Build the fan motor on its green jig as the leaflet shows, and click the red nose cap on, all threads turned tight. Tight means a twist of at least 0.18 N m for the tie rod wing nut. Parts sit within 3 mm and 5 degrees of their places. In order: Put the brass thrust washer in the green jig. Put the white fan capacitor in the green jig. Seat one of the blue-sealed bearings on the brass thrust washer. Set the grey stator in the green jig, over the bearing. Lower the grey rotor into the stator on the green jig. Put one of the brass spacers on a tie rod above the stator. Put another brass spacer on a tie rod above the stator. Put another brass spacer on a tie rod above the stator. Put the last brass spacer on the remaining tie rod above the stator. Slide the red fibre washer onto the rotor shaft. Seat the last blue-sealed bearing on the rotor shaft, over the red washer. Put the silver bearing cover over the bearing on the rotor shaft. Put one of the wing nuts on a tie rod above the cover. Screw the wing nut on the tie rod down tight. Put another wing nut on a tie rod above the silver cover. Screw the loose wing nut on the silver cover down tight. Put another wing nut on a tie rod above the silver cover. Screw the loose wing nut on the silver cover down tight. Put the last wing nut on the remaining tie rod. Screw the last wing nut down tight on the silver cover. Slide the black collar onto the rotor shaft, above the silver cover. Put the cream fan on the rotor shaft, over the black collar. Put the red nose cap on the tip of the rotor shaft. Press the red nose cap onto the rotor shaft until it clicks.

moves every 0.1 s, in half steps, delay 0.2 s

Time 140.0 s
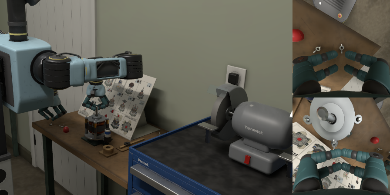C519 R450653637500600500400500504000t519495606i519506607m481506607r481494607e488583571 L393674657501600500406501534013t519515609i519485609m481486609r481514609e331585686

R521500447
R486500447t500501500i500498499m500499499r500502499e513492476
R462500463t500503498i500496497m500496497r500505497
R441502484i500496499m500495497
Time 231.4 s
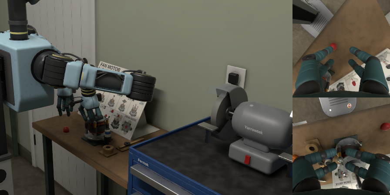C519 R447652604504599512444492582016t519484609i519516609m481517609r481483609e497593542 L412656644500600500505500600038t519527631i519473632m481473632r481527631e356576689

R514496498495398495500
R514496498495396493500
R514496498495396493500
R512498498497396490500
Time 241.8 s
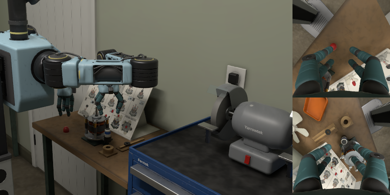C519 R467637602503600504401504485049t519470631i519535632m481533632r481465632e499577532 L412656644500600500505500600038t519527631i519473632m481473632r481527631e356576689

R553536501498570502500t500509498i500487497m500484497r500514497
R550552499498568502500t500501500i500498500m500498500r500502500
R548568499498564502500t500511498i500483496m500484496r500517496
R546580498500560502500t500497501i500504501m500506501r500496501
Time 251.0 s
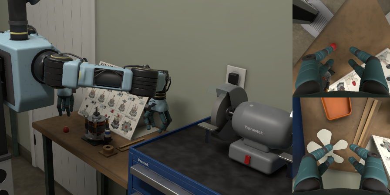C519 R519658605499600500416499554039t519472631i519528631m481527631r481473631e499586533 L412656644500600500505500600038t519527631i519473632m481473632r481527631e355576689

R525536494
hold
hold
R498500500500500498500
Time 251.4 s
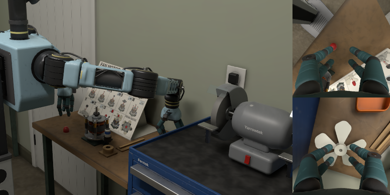C519 R531666602499600500407499536039t519472631i519528631m481527631r481473631e499588536 L412656644500600500505500600038t519527631i519473632m481473632r481527631e356576689

hold
hold
hold
hold
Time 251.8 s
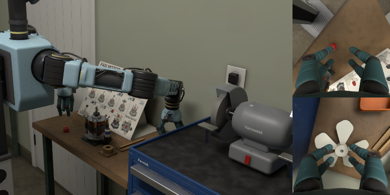C519 R531667602500600500407500536039t519472631i519528631m481527631r481473631e498589537 L412656644500600500505500600038t519527631i519473632m481473632r481527631e356576689

R498496500
hold
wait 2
R496514499i500498500m500499500r500501500
R496530499500502498500t500501500i500499500m500500501r500501500
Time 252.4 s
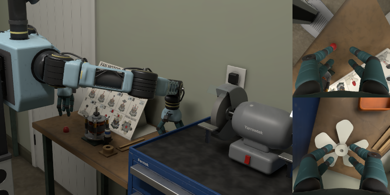C519 R531666602500600500407500536039t519472631i519528631m481527631r481473631e498589537 L412656644500600500505500600038t519527631i519473632m481473632r481527631e356576689

R496538499r500501500
R496534499r500499500
R498520498r500499500
Rm500500499
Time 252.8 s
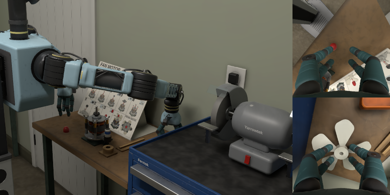C519 R531671602500600500407500536038t519473631i519527631m481527632r481473631e498591538 L412656644500600500505500600038t519527631i519473632m481473632r481527631e356576689

hold
R498500498
hold
hold
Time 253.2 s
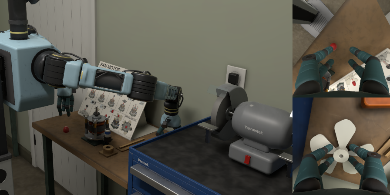C519 R531673602500600500407501536037t519473631i519527631m481527631r481473631e498591538 L412656644500600500505500600038t519527631i519473632m481473632r481527631e356576689

hold
Rt500505500i500494500m500495500r500506500
Rt500511500i500488500m500489500r500512500
Rt500511500i500488500m500489500r500512500
Rt500511500i500489500m500501500r500506500
Rt500501499i500495498m500492498r500509497
Rt500504497i500489494m500483494r500517493
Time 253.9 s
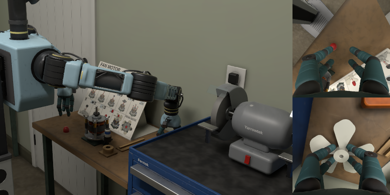C519 R531673602501600500407501536020t519482631i519518631m481523632r481477632e498591538 L412656644500600500505500600038t519527631i519473632m481473632r481527631e356576689

Rt500507495i500484491m500475491r500524490
Rm500476491
Ri500491495
Rt500502499i500495497m500477491
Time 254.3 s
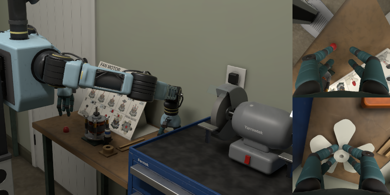C519 R531673602501600500407501536004t519488628i519508627m481523631r481479631e498591538 L412656644500600500505500600038t519527631i519473632m481473632r481527631e356576689

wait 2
Ri500495498
hold
R498496498
R496478499
R494456501
R486430502
R478410503
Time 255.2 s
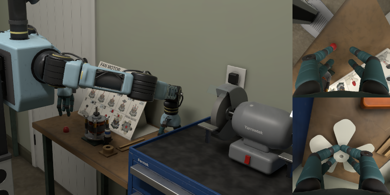C519 R531671602501600500407501536000t519490627i519505626m481522631r481479631e498591537 L412656644500600500505500600038t519527631i519473632m481473632r481527631e356576689

R472398502e505458477
R468390504t500501500e503456479
R464388505e504454485
R460388506
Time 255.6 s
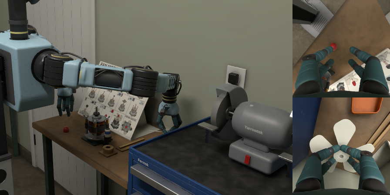C519 R527655603501600500407501537000t519490627i519505626m481522631r481479631e499584533 L412656644500600500505500600038t519527631i519473632m481473632r481527631e356576689

R454392506i500496498
R447396508
R431408510
R417424512r500523490
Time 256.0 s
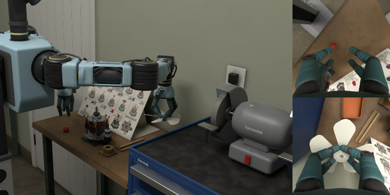C519 R520637604501600500407501537000t519490627i519505626m481522631r481479631e499578530 L412656644500600500505500600038t519527631i519473632m481473632r481527631e355577689

R401448516
R391468517e500482512
R383484519
R381492519
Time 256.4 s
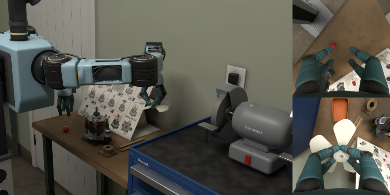C519 R508628606501600500407501537000t519490627i519505626m481522631r481479631e499575530 L412656644500600500505500600038t519527631i519473632m481473632r481527631e355576689

R379498519500498502500
R379500519
R379500517
R379502517
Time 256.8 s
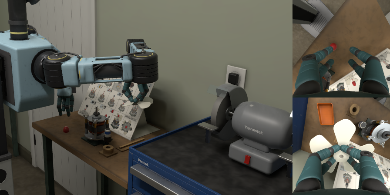C519 R490627609501600500407501536000t519490627i519505626m481522631r481479631e499573533 L412656644500600500505500600038t519527631i519473632m481473632r481527631e356576689

R381504519e494494559
R383506519e491488564
R389508518e487492568
R395512515
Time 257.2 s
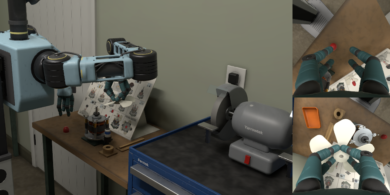C519 R468627613501600500407501536000t519490627i519505626m481522631r481479631e498572543 L412656644500600500505500600038t519527631i519473632m481473632r481527631e356576689

R411512511
R428512508
R454508504
R478504501500498500500
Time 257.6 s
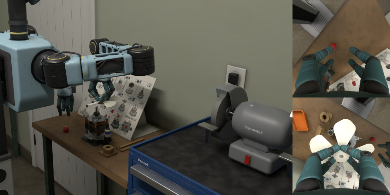C519 R454629615501600500407501536000t519490627i519505626m481522631r481479631e497572551 L412656644500600500505500600038t519527631i519473632m481473632r481527631e356576689

R492500499
hold
hold
hold
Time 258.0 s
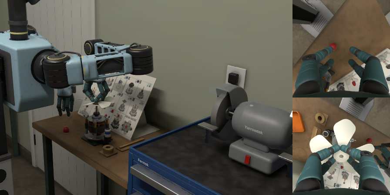C519 R450630616501600500406501535000t519490627i519505626m481522631r481479631e496572555 L412656644500600500505500600038t519527631i519473632m481473632r481527631e356576689

hold
Ri500497499
R501500496
hold
Ri500496498m500477490
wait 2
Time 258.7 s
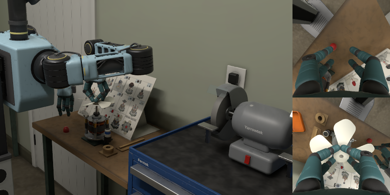C519 R451630615501600500406501535000t519490627i519505626m481522631r481479631e496572554 L412656644500600500505500600038t519527631i519473632m481473632r481527631e356576689

R498508498502500498500m500478491
R495516497505500495500
R495522495i500497499
R497524496
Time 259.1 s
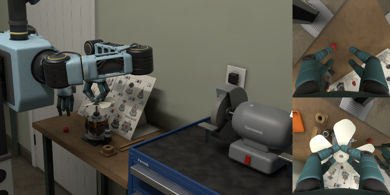C519 R450631615501600500406501535000t519490627i519505626m481522631r481478631e496572554 L412656644500600500505500600038t519527631i519473632m481473632r481527631e356576689

R497522496
R498522498
R498520498r500524490
R500524498
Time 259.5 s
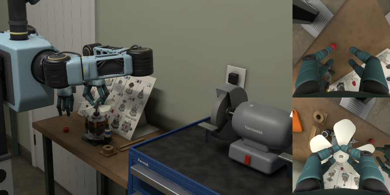C519 R450634615503600502406502535000t519490627i519505626m481521630r481478631e496574554 L412656644500600500505500600038t519527631i519473632m481473632r481527631e356576689

R500528498
R499530496
R499532496t500503499i500495497m500479492r500523491
R499532496
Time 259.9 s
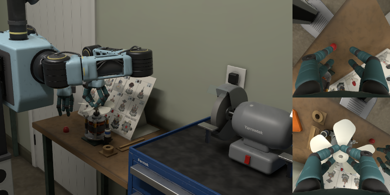C519 R450636615503600503406502535000t519490627i519505626m481521630r481478631e496575554 L412656644500600500505500600038t519527631i519473632m481473632r481527631e356576689

R499532496
R500532498
R500532498
R499532496
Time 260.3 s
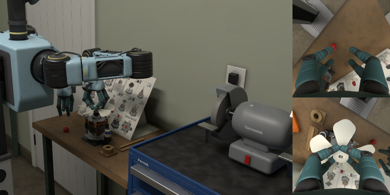C519 R450639615503600503406502535000t519490627i519504625m481521630r481477631e496576555 L412656644500600500505500600038t519527631i519473632m481473632r481527631e356576689

hold
R499522496
hold
hold
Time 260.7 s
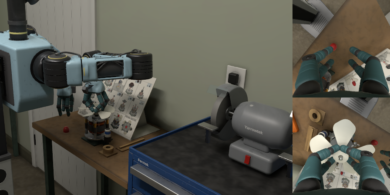C519 R450641615504600503406502535000t519490627i519504625m481521630r481477630e496578555 L412656644500600500505500600038t519527631i519473632m481473632r481527631e356576689

hold
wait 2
R499508496
R499500496t499500500i500499501m500484495r500520494
R499498496t500498501i500502502m500487496r500516495
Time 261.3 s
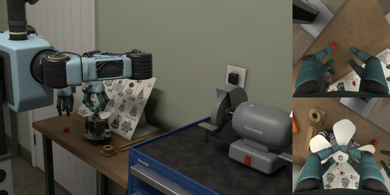C519 R450642615504600503406502535000t519490627i519504625m481520630r481477630e496578555 L412656644500600500505500600038t519527631i519473632m481473632r481527631e356576689

R499496496t500497501i500504502m500489497r500514496
R499494496t500496502i500505502m500490498r500512497
R499492496t500496501i500505502m500491498r500511497
Rt500497501i500505502m500492498e498490502
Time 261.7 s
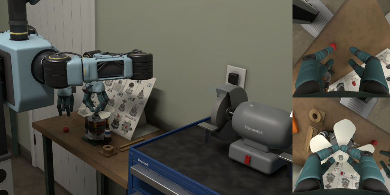C519 R450641615503600502406502535002t519488628i519506626m481521630r481477631e496578555 L412656644500600500505500600038t519527631i519473632m481473632r481527631e356576689

Ri500505502r500509498
Rt500499501m500492498
Rr500508498
Rt500499501i500503501
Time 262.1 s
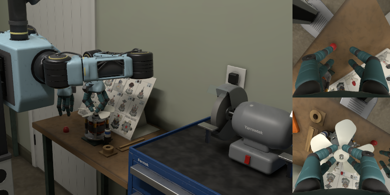C519 R450641615503600502406502535009t519484629i519510628m481523631r481478631e496577555 L412656644500600500505500600038t519527631i519473632m481473632r481527631e355576689

Rt500499500r500507498
Rm500492498
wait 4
R498496498t500498500i500504501m500494498r500505498
R498494498t500494501i500509502m500499499r500500499
R498490498t500491501i500514502m500503499r500496500
R500472498t500492501i500513502m500504500r500495500
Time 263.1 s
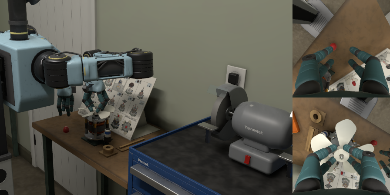C519 R450640615503600502406502535017t519481630i519514629m481523631r481478631e496576555 L412656644500600500505500600038t519527631i519473632m481473632r481527631e356576689

R501456492m500504500r500495500 L499500496500498500500
R514450468 L508510487500488500500
R529458437m500501500r500499500 L519522475500474500500
R545472405498500502500 L527536464500462500500
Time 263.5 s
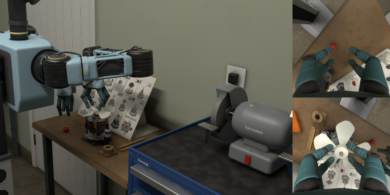C519 R450636615503600502406502535036t519474631i519526631m481526631r481473631e496575554 L412656644500600500504500600038t519527631i519473632m481473632r481527631e356576689

R554486385 L532546457500458500500
R559502374496500503500 L525548466500468500500
R559518376496500503500e490514342 L513544478500480498500
R558546393 L503530492
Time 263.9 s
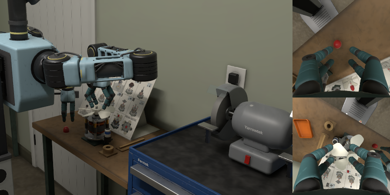C519 R458631600502600502406501535037t519473631i519527631m481527631r481473631e499573539 L416662639500600500484500599038t519527631i519473632m481473632r481527631e363580688

R554572412496502503500
R546596425
R535606430
R519596437498500500500
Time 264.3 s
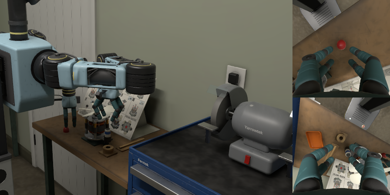C519 R467639584500600501406500535037t519473631i519527631m481527631r481473631e497577515 L418667637500600500478500598038t519527631i519473632m481473632r481527631e367583687

R506576445
R499546462
R497524480
hold
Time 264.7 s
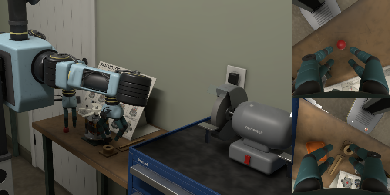C519 R471654574499600500406499535037t519473631i519527631m481527631r481473631e492582503 L418667637500600500478500598038t519527631i519473632m481473632r481527631e367584687

hold
hold
R498498498
L498508498
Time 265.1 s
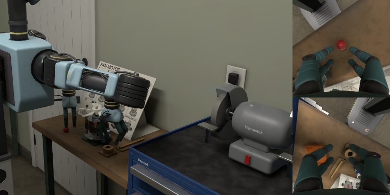C519 R471656572500600500406500535037t519473631i519527631m481527631r481473631e491583500 L418667637500600500478500598038t519527631i519473632m481473632r481527631e367584687

L497524496502500502500
L497536496
L498538498
L498530500500498500500
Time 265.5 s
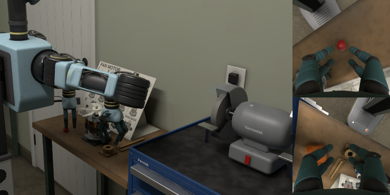C519 R471656572500600500406500535037t519473631i519527631m481527631r481473631e490583500 L418669637500600500478500598038t519527631i519473632m481473632r481527631e368584687

hold
hold
hold
hold
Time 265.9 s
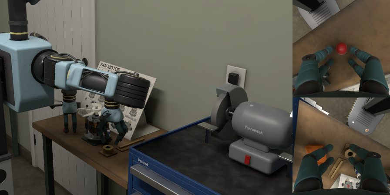C519 R471656572500600500406500535037t519473631i519527631m481527631r481473631e490583500 L418674637499600500478499597038t519527631i519473632m481473632r481527631e369587686

Lt500494500i500507499m500507499r500493499
Lt500497500i500503499m500503499r500497499
Lt500495499i500509498m500508498r500492498
Lt500495500i500505500m500505500r500495500
hold
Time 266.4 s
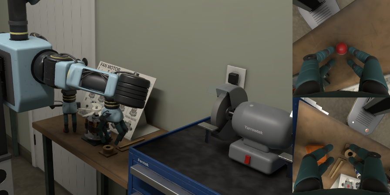C519 R471656572500600500406500535037t519473631i519527631m481527631r481473631e490583500 L418674637500600500478499597031t519524631i519477631m481477631r481523631e369587687

L498500498i500503501m500503501r500497501
Lt500502500i500499500m500504500r500496500
Lt500497499i500505499m500503499r500497499
Lt500493498i500509497m500507497r500493497
Li500510497m500507497r500493497
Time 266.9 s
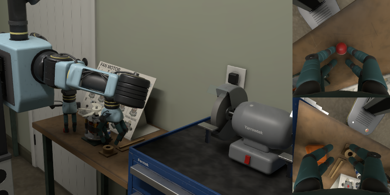C519 R471656572500600500406500535037t519473631i519527631m481527631r481473631e491583500 L418674637500600500478499597024t519521631i519480631m481482631r481518631e369587686

L498494500t500493498i500510497m500507498r500493498
L498472500i500511497
L498442500
L500408498
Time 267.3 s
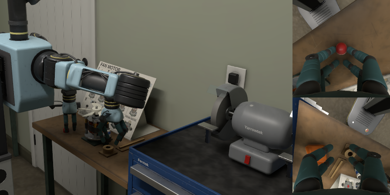C519 R471656572500600500406500535037t519473631i519527631m481527631r481473631e491583500 L418674637500600500478499597022t519519631i519481631m481489628r481511628e369587686

Re500502502 L498382498e483438506
L498366498
L500358498
L509358493
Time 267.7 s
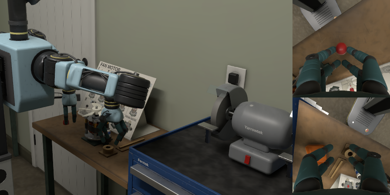C519 R471656572500600500406500535037t519473631i519527631m481527631r481473631e490583500 L418661637500600500477500597022t519519631i519481631m481491628r481509628e367581688

L526366484
L556390468e555446478
L584420454e590454465
L609452440
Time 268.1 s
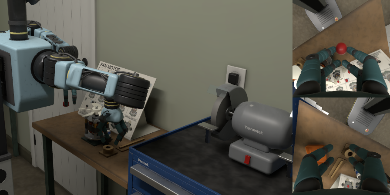C519 R471656572500600500406500535037t519473631i519527631m481527631r481473631e490583500 L419639636500600501477499597022t519519631i519481631m481491628r481509628e365571688

L620478435
L624494432
L620504435
L601514443
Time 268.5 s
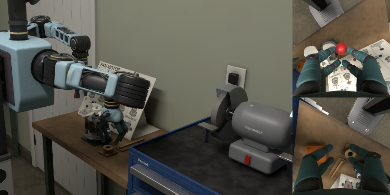C519 R471656572500600500406500535037t519473631i519527631m481527631r481473631e491583500 L435628628499600501478499597022t519519631i519481631m481491628r481509628e381565681

L577520457
L545518473e539506464
Le520500481
hold
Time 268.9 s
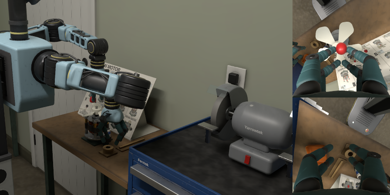C519 R471656572500600500406500535037t519473631i519527631m481527631r481473631e490583500 L453630619498600501478499597022t519519631i519481631m481491628r481509628e397567670

hold
hold
hold
L498508500
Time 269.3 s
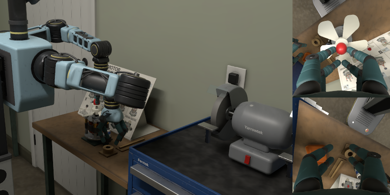C519 R471656572500600500406500535037t519473631i519527631m481527631r481473631e491583500 L456631617499600501478499597022t519519631i519481631m481491628r481509628e399567668

L496518503
L496524503
L496524503
hold
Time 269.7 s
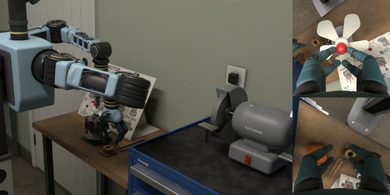C519 R471656572500600500406500535037t519473631i519527631m481527631r481473631e490583500 L456633618499600500478499597022t519519631i519481631m481491628r481509628e399567668

hold
hold
hold
Lt500495499i500508497
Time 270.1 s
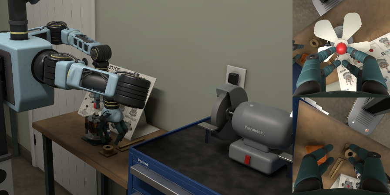C519 R471656572500600500406500535037t519473631i519527631m481527631r481473631e490583500 L456636618500600500478499597022t519519631i519481631m481491628r481509628e400569668

Lt500498500i500503499
L498496500t500501500i500499500m500499500r500501500
L498492500t500503500i500497500m500497500r500503500
L498480498t500505500i500495500m500494501r500506501
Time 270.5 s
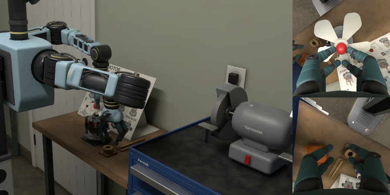C519 R471656572500600500406500535037t519473631i519527631m481527631r481473631e490583500 L456636618500600500478499597023t519520631i519481631m481491628r481509628e400569668

L496468499t500510500i500490500m500485502r500515502
L496470499t500506500i500493500m500484502r500515502
Lm500487502r500513502
Lm500492501r500508501
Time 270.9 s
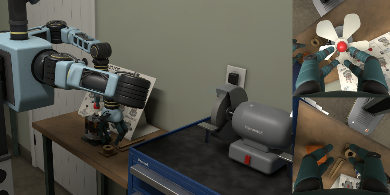C519 R471656572500600500406500535037t519473631i519527631m481527631r481473631e490583500 L456633618500600500478499597037t519527631i519474631m481483629r481517629e399568668

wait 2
Lr500502501
Lt500488500i500512500m500511501r500489501
hold
Lt500488500i500513500m500512500r500488500
